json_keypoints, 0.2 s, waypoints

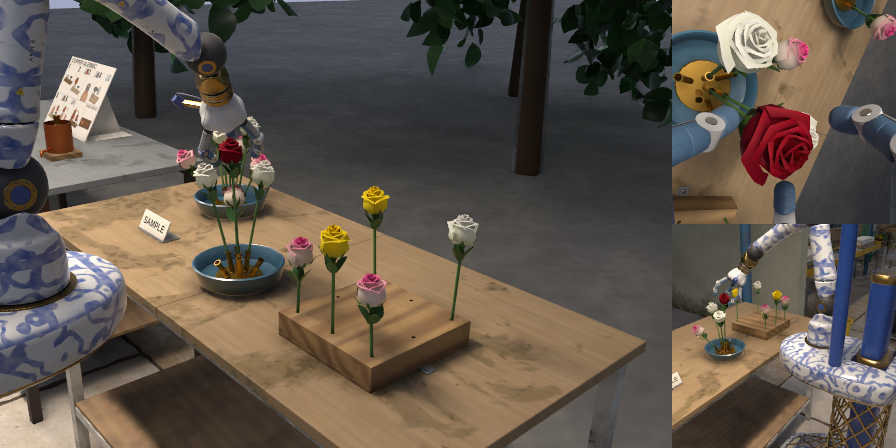R 526 101 249, 44 37 -81, 89 -7 45, 73, tips 0 -44 146, 38 22 147, -38 23 146. Base. Camera -237 -1074 611, 62 70 -35, 75 -66 2
{"arm": {"points": [472.6, 56.4, 347.2, 484.6, 104.3, 228.5, 567.0, 98.1, 270.4], "thumb": [0.0, -44.0, 146.0], "index": [38.4, 22.3, 146.5], "middle": [-38.4, 22.7, 146.3]}, "base": [0.0, 0.0, 0.000]}

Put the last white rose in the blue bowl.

{"arm": {"points": [465.0, 44.7, 372.0, 476.5, 92.7, 253.1, 559.5, 86.4, 295.2], "thumb": [0.0, -44.3, 146.0], "index": [38.6, 22.4, 146.5], "middle": [-38.8, 22.8, 146.3]}, "base": [0.1, 0.1, 0.000]}
